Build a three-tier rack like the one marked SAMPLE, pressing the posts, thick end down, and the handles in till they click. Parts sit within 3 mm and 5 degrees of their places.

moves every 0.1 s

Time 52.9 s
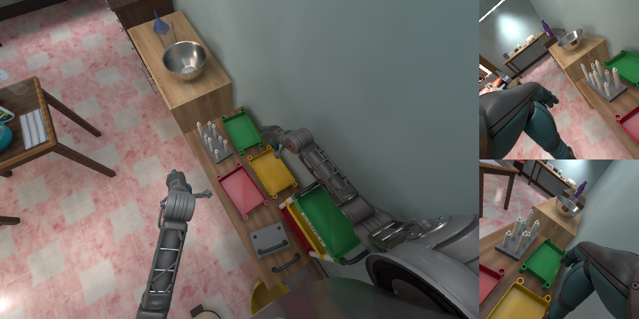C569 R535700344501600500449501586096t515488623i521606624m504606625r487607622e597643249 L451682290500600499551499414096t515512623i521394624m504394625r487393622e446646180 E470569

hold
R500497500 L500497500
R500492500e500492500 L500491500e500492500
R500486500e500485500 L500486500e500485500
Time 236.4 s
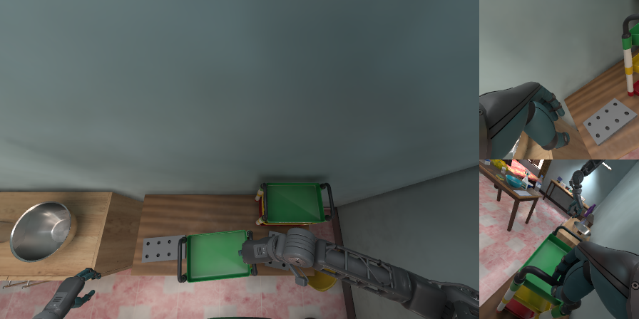C569 R509682239498600498401498488009t515535624i523559625m506559625r490542556e617623214 L373693214500600500500500400030t515476624i524430625m506431625r490459566e355560212 E500569

R500506500
hold
hold
R501499499
R501494499
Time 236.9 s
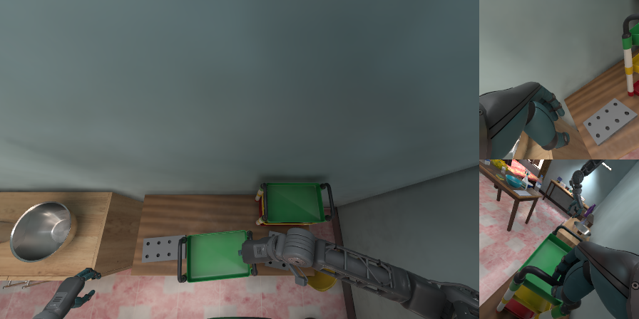C569 R509682239498600498401498488009t515535624i523559625m506559625r490542556e617623214 L373693214500600500500500400030t515476624i524430625m506431625r490459566e355560212 E500569

R501491500
R500490501
R500493500
hold
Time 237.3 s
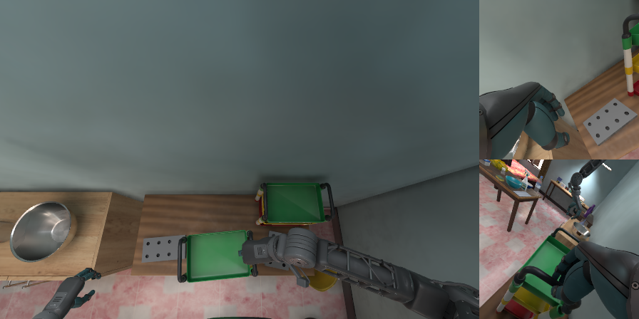C569 R510679239498600498401498488009t515535624i523559625m506559625r490542556e617622215 L373693214500600500500500400030t515476624i524430625m506431625r490459566e355560212 E500569

hold
hold
R500502499501502501500
R500504499501503502500
R500504499
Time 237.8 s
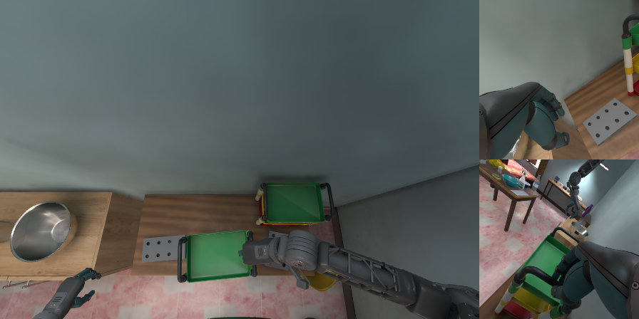C569 R510680239497600499401497491009t515535624i523559625m506559625r490542556e618622213 L373693214500600500500500400030t515476624i524430625m506431625r490459566e355560212 E500569

R500503500
R500503500
R500505500
R500507500
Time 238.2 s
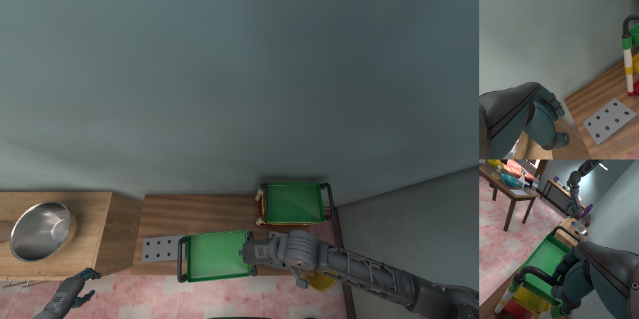C569 R510682239497600499400497491009t515535624i523559625m506559625r490542556e618622213 L373693214500600500500500400030t515476624i524430625m506431625r490459566e355560212 E500569

R500508500
R500505500
hold
hold
hold
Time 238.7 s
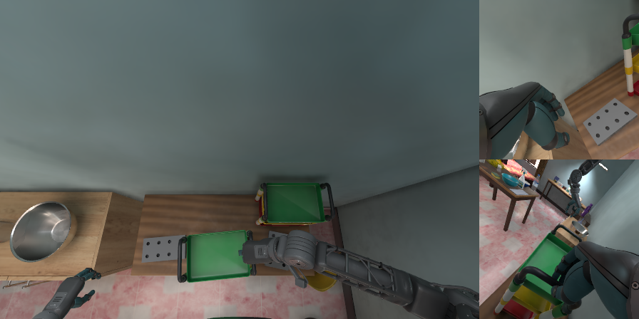C569 R509683239497600499401496491009t515535624i523559625m506559625r490542556e618622213 L373693214500600500500500400030t515476624i524430625m506431625r490459566e355560212 E500569

R500504500
R500506500
R500505500
hold
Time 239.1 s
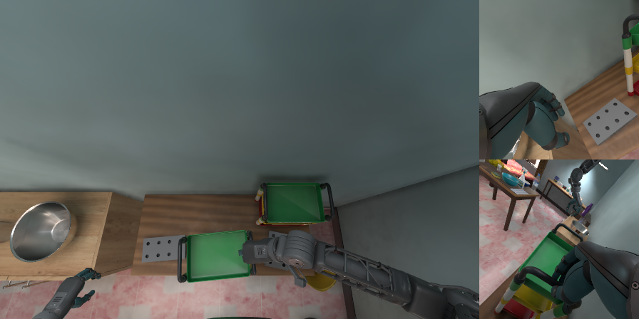C569 R510685239497600499401497491009t515535624i523559625m506559625r490542556e617623213 L373693214500600500500500400030t515476624i524430625m506431625r490459566e355560212 E500569

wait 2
Rt501507498i500496499m500496498
Rt500499500i500499500m500499500
Rt500498500i500502500m500502500
Rt500497500i499504500m500505500
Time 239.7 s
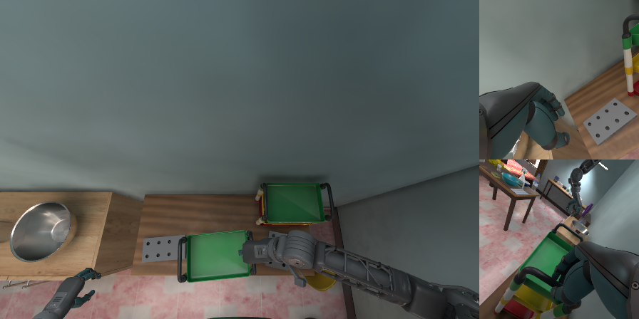C569 R509685239497600499401497491012t515532624i524559625m506559625r490542556e617623213 L373693214500600500500500400030t515476624i524430625m506431625r490459566e355560212 E500569

Rt500497500i500505500
Rt500498500i500504500m500504500r500499502
Rt500498500r500499505
Rr500498506
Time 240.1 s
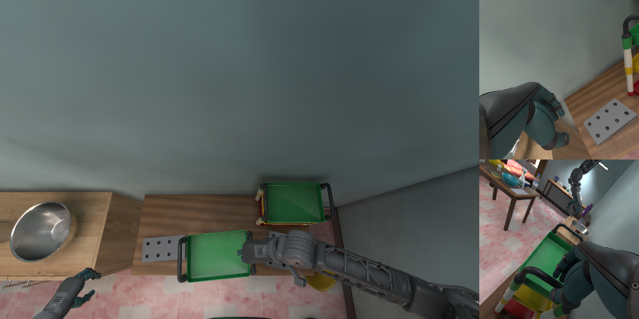C569 R510685239497600499401497491019t515530624i523564625m506564625r490541558e617623213 L373693214500600500500500400030t515476624i524430625m506431625r490459566e355560212 E500569

R500497500501500499500i500501500m500501500r500499506
R500491500501499497500r500499505
R499489500501499497500
hold
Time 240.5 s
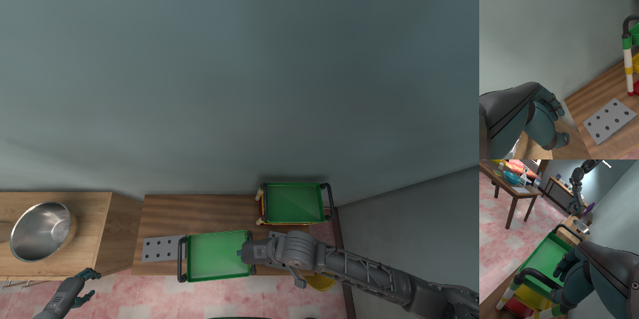C569 R510682239499600500401499490021t515529624i523565625m506565625r490540565e617623213 L373693214500600500500500400030t515476624i524430625m506431625r490459566e355560212 E500569

R500498500500500499500r500500501
hold
hold
hold
Rt500503500i500495500m500495500
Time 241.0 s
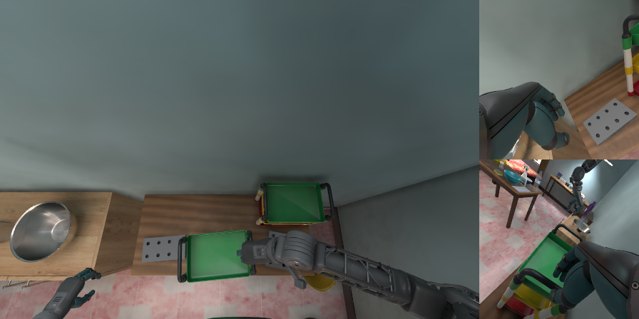C569 R510682239500600501401500490021t515529624i523565625m506565625r490540566e617623213 L373693214500600500500500400030t515476624i524430625m506431625r490459566e355560212 E500569

hold
Rt500503501i500495500m500495500
Rt500503501i500495500m500495500
Rt500503500i500495500m500495500
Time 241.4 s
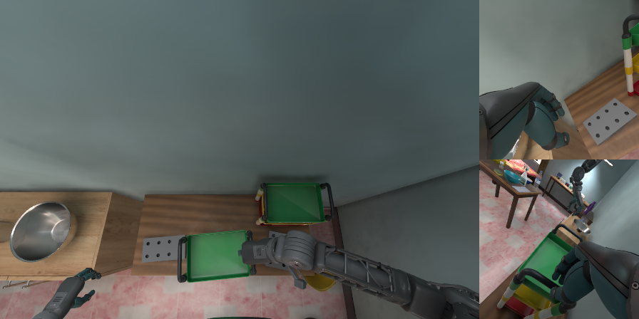C569 R510682239500600500401500490010t515533625i523558626m506558625r490540566e617623213 L373693214500600500500500400030t515476624i524430625m506431625r490459566e355560212 E500569

Rt500505500i500495500m500495500
Rt500505500i500495500m500495500
Rt500505500i500495500m500495500
Rt500505500i500496500m500496500
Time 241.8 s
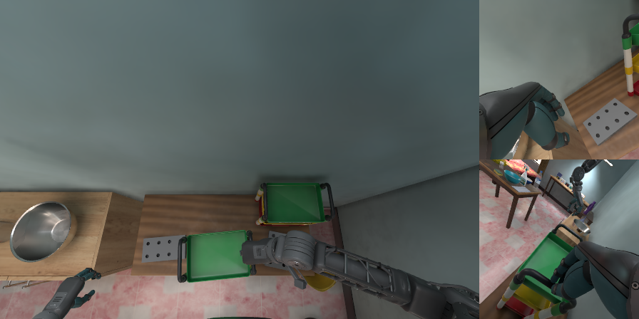C569 R510682239500600500401500490000t515539625i524552626m506552625r490540566e617623213 L373693214500600500500500400030t515476624i524430625m506431625r490459566e355560212 E500569

Rt500505500
R500501500t501509497i499495498m499496498r500500499
R500503500t502521491i497489495m499490494r500500497
R500507499t502522490i497489495m499489494
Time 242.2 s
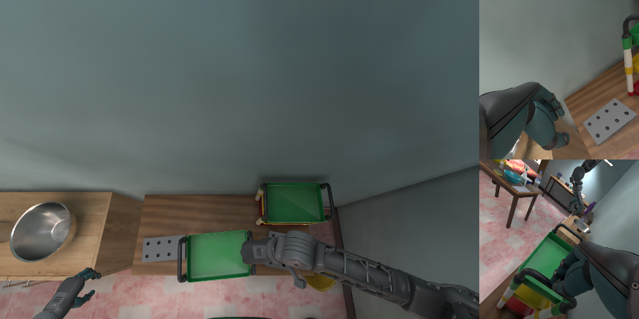C569 R509682239500600500401500490000t515544624i523550625m506549624r490540564e617623213 L373693214500600500500500400030t515476624i524430625m506431625r490459566e355560212 E500569

R502511499t502513495i498493497m499494497r500500497
R505516499t500504498i500497499m499498500r500500497
R507520498t500505498i499496499
R507521498r500501498
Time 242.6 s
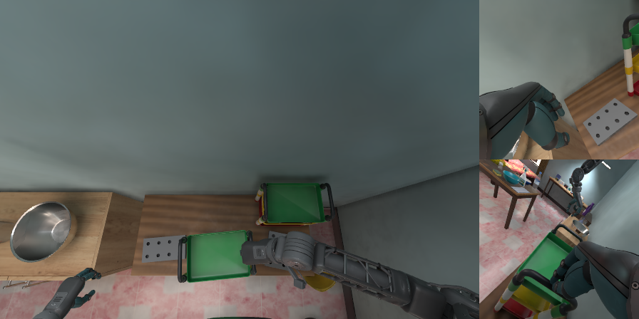C568 R512684237498600501400498491000t515542624i524550625m506548623r490540561e619624210 L376694215500600500498500400030t515476624i524430625m506431625r490459566e357562213 E500569

R508521499i499496499r500501500
R507517499r500501501
R504510500t501507498
R503504500
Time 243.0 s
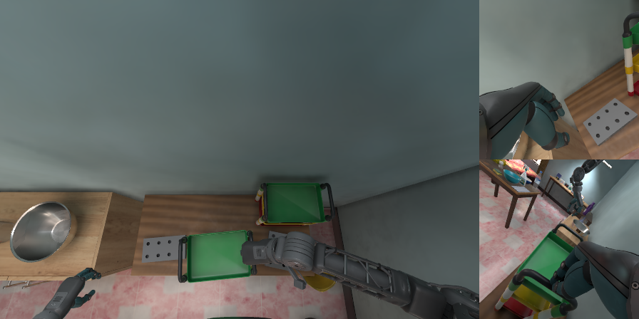C569 R509683239499600501401499490000t515541624i524549625m506547623r490541561e617623213 L373693214500600500500500400030t515476624i524430625m506431625r490459566e355561212 E500569

R501498500
R501496500i499498499r500500501
hold
R500498500t501508498i499497499
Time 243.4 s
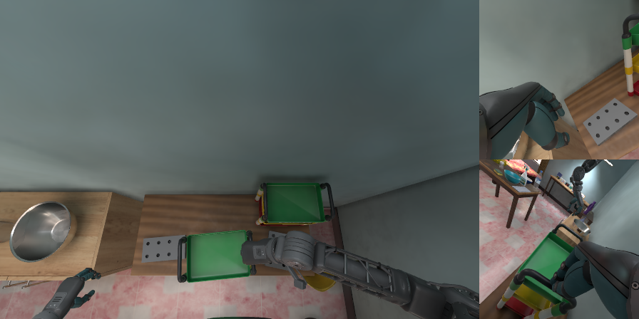C569 R509682239500600501401500490000t515541624i523548625m506548624r490541562e617623213 L373693214500600500500500400030t515476624i524430625m506431625r490459566e355560212 E500569

Rt501509497i499497499m500498499
Rt501510497m500497499
Rt501509497m500498499r500500499
Rt501509497i499496498m500497499
Rt501506498i499497499m500499499r500500497
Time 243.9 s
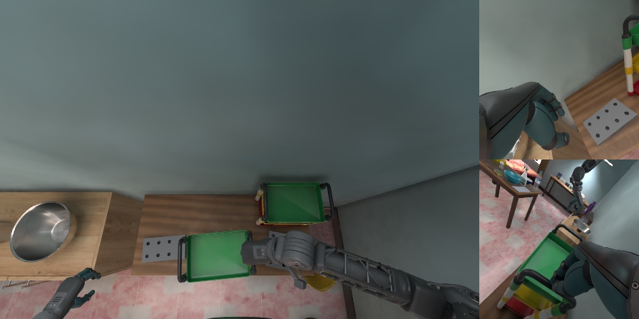C569 R510682239500600500401500490000t515542624i524550625m506549625r490541561e617623213 L373693214500600500500500400030t515476624i524430625m506431625r490459566e355560212 E500569

Rt500502499i500499499m500501500r500500499
Ri500499499
Rt500498500i500504501m500504501r500500502
Rt500491500i502511501m500512501r500499504
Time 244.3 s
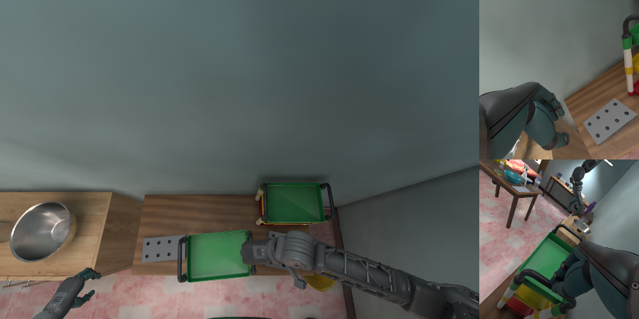C569 R510682239500600500401500490000t515540624i523550626m506551625r490541561e617623213 L373693214500600500500500400030t515476624i524430625m506431625r490459566e355560212 E500569

Rt500487500i501516500m500516501r500499505
Rt500488500i501517500m500513500
Ri499509499
Rm500502500
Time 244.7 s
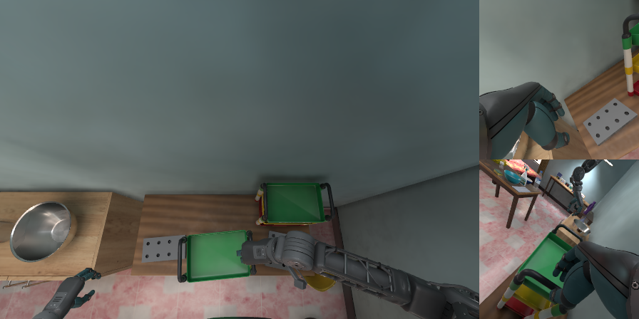C569 R510682239500600500401500490024t515528624i524567625m506566625r490540566e617623213 L373693214500600500500500400030t515476624i524430625m506431625r490459566e355560212 E500569

hold
R500501500
R500504500
R499507501
R499509501499499500500
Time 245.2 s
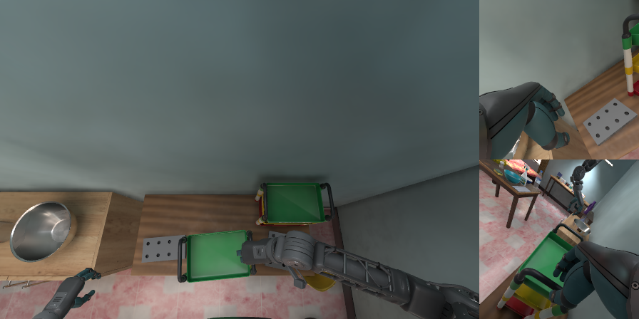C569 R509683239500600500401500490024t515527624i524566625m506566625r490540566e616624213 L373693214500600500500500400030t515476624i524430625m506431625r490459566e355560212 E500569

R499509501
hold
hold
hold
Rt500505500i500496500m500495500
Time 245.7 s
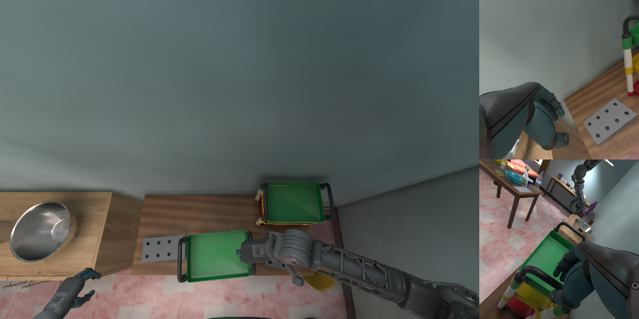C569 R509685239500600500401500489024t515527624i524566625m506566625r490540566e616624214 L373693214500600500500500400030t515476624i524430625m506431625r490459566e355560212 E500569

hold
Rt500505500i500496500m500495500
Rt500504500i500496500m500495500
Rt500504500i500496500
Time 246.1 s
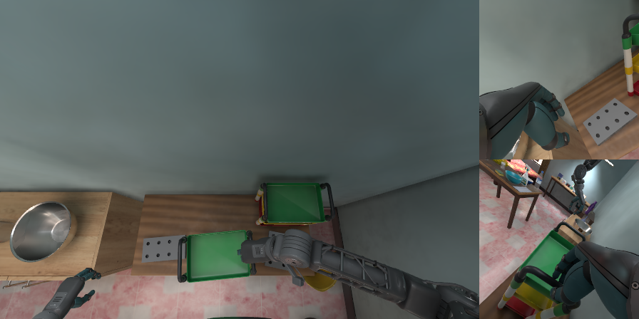C569 R509685239500600500401500489013t515533624i524561625m506560626r490540566e616624214 L373693214500600500500500400030t515476624i524430625m506431625r490459566e355560212 E500569

Rt500501500i500499500m500498499
Rt501507498i499498499m500496498r500500499
Rt501514495i499495498m500493496r500500497
Rt501515494i499494497m500492496
R500497500t501515495i499493498m499491496r500500497
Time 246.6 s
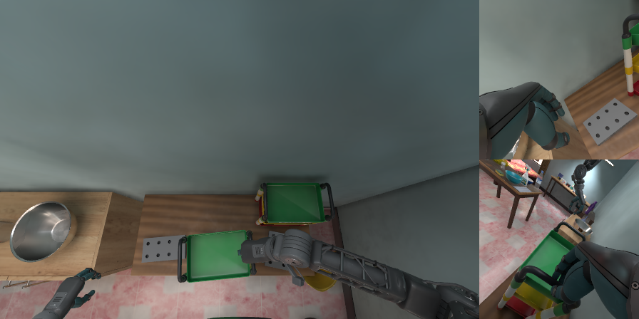C569 R509685239500600500401500489009t515535624i523559625m507559625r490540563e616624214 L373693214500600500500500400030t515476624i524430625m506431625r490459566e355560212 E500569

R500495500r500500497
R500495500
Rr500501497
hold
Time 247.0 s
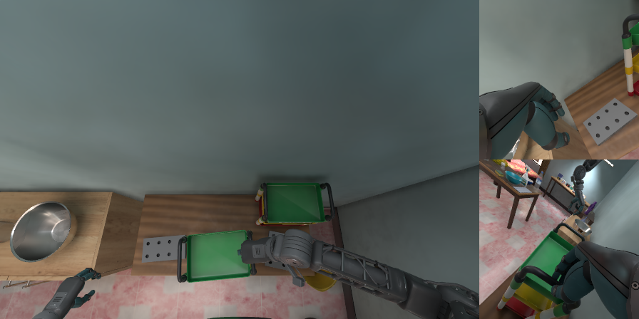C569 R509684239500600500401500489008t515536624i523559625m506559625r490541560e616624214 L373693214500600500500500400030t515476624i524430625m506431625r490459566e355560212 E500569

Rr500501497
hold
R501503500
R501505500r500501498
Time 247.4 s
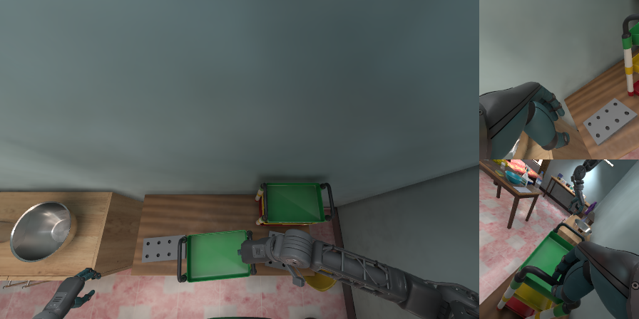C569 R509685239500600500401500489008t515536624i523559625m506559625r490542557e616624214 L373693214500600500500500400030t515476624i524430625m506431625r490459566e355560212 E500569

R500505500
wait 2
R500501500t501511496i499495498m500494497
Rt500504499i500498499m500498499
Rt500499500i500501500m500501500
Rt500497500i500504500m500503500
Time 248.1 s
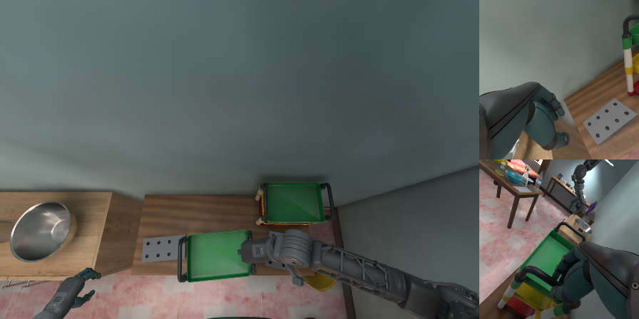C569 R509685239500600500401500489011t515534624i523560625m506560625r490543555e616624214 L373693214500600500500500400030t515476624i524430625m506431625r490459566e355560212 E500569

Rt500495500i500505500m500505500
R500500500t500487500i500513500m500514500r500499505
Rt500489500i500510500m500511500r500497506
Rt500493500r500497507
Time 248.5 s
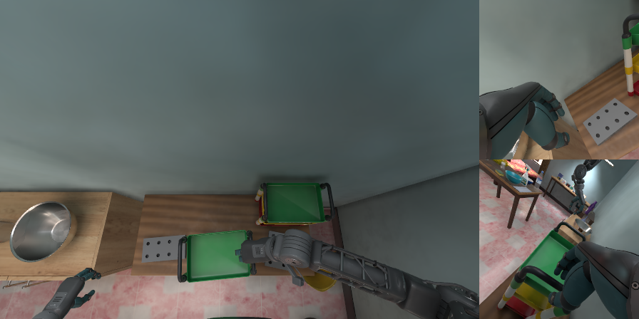C569 R509686239500600500401500489035t515522624i523571625m506572625r490540561e616624214 L373693214500600500500500400030t515476624i524430625m506431625r490459566e355560212 E500569

Rr500499506
hold
R500499500
R500491500
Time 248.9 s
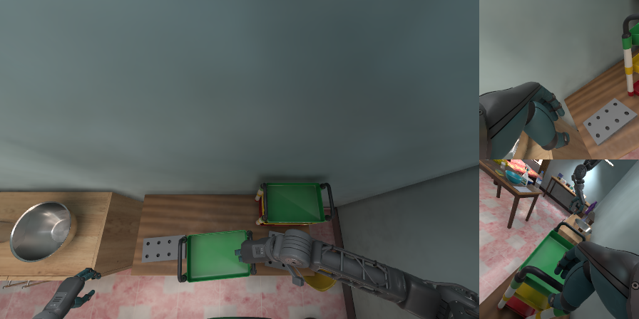C569 R509685239500600500401500489036t515521624i523572625m506573625r490540565e616624214 L373693214500600500500500400030t515476624i524430625m506431625r490459566e355560212 E500569

R501482499r500500501
R503473493
R509471486
R522481480
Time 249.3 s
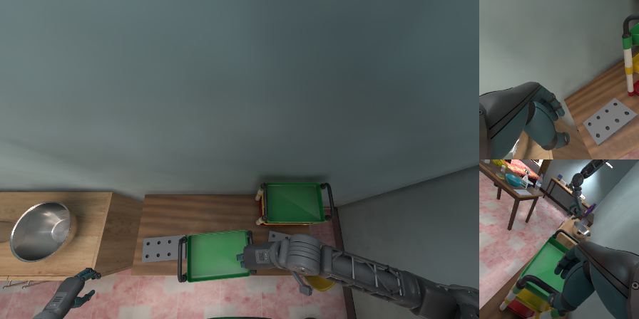C569 R512675235500600500401500489036t515521624i523572625m506573625r490540566e619621213 L373693214500600500500500400030t515476624i524430625m506431625r490459566e355560212 E500569

R536496478
R545504483
R546504490
R538503496
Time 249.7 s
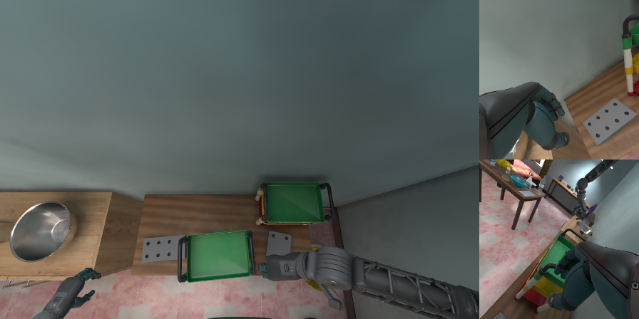C569 R529675229500600500401500489036t515521624i523572625m506573625r490540566e633602210 L373693214500600500500500400030t515476624i524430625m506431625r490459566e355560212 E500569

R526502498
R513501500
hold
hold
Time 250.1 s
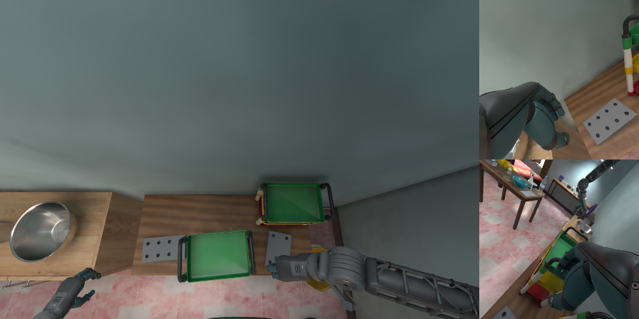C569 R534676229500600500401500489036t515521624i523572625m506573625r490540566e637592211 L373693214500600500500500400030t515476624i524430625m506431625r490459566e355560212 E500569

hold
hold
hold
hold
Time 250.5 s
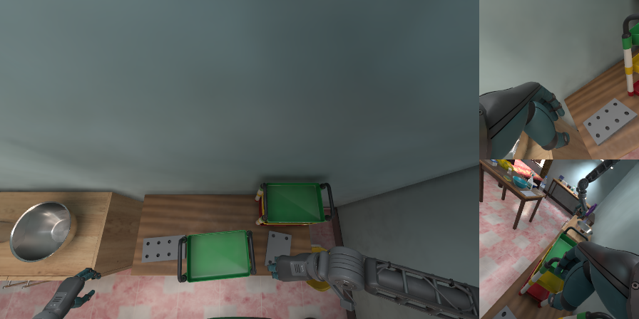C569 R534676229500600500401500489036t515521624i523572625m506573625r490540566e637593211 L373693214500600500500500400030t515476624i524430625m506431625r490459566e355560212 E500569

hold
hold
hold
hold
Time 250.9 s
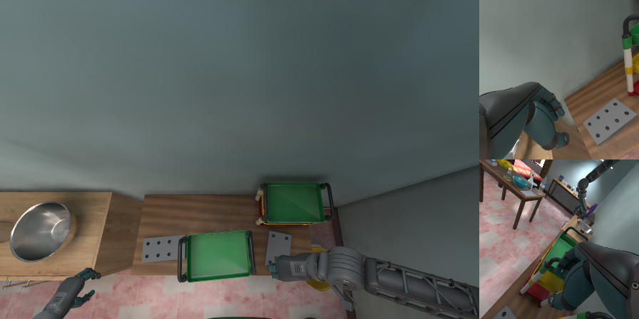C569 R534676229500600500401500489036t515521624i523572625m506573625r490540566e637593211 L373693214500600500500500400030t515476624i524430625m506431625r490459566e355560212 E500569

done
